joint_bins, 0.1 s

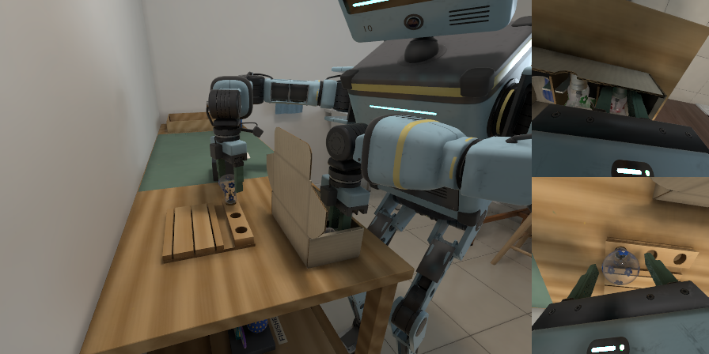R joints 125 45 -96 99 93 -87 50, 534 -235 93, 0 0 -100, -7 100 0, 82. L joints 116 22 -95 116 -97 86 -102, 403 41 39, 1 -1 -100, 27 96 0, 25. Torso joints 366. Base. Camera 809 366 375, -51 -77 -38, -84 55 0

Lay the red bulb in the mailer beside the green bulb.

128 128 128 128 128 128 128 189 128 128 128 128 128 128 128 51 128 128 128 128
